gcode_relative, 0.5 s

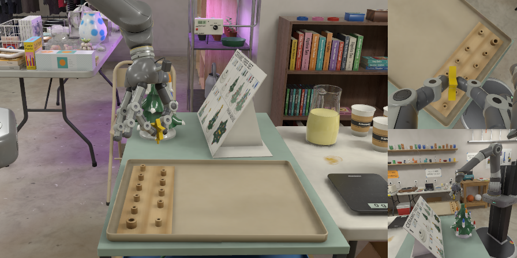R 500 -185 170, 6 -42 -91, -96 -27 6, 7, tips 0 -17 175, 30 102 173, 0 13 178, -30 98 175. Base. Camera 193 -1164 555, 36 86 -36, 93 -38 2

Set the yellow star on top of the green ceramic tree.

G91 G1 X31.7 Y103.0 Z38.3 A0.1 B-0.1 C20.7 S0.0
M100 (index) 0.0 -7.8 3.5
